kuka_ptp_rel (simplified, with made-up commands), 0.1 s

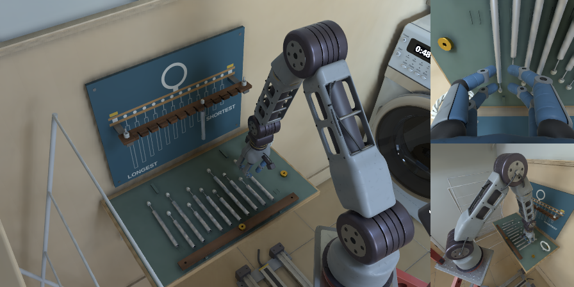R joints 50 38 124 2 7 -98, 575 -381 70, 12 -14 -98, 70 71 -1, 18, tips 19 -17 146, 18 17 146, -18 17 146, -18 -17 146. Torso joints 459. Base. Camera 505 582 1165, 14 -69 -71, -98 -19 -1

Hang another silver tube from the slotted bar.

PTP_REL {A1 0.45, A2 1.40, A3 -1.35, A4 1.02, A5 1.97, A6 -1.35}
GRIP(17.8)
